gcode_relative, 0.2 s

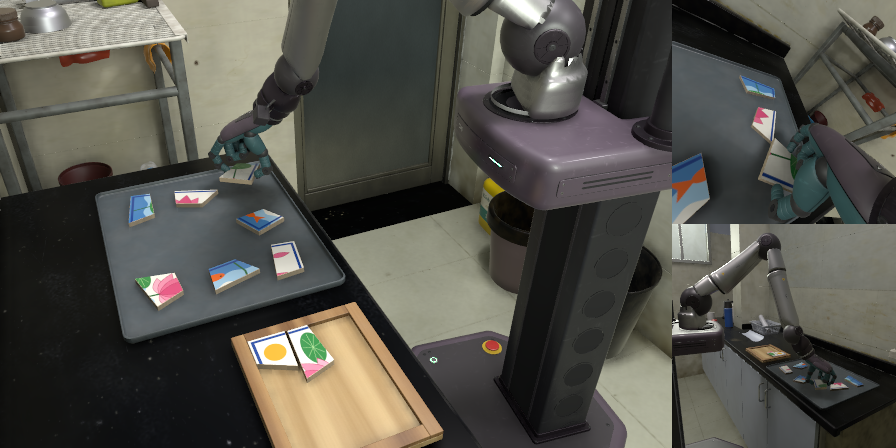R 480 -272 40, 0 0 -100, 86 -52 0, 32, tips 16 15 111, 15 79 112, 6 45 62, -10 43 56, -22 42 51. Base. Camera 577 775 623, -22 -80 -56, -96 27 -1

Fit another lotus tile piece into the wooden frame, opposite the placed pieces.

G91 G1 X-1.5 Y19.8 Z9.4 A0.2 B-0.1 C-2.1 S17.4
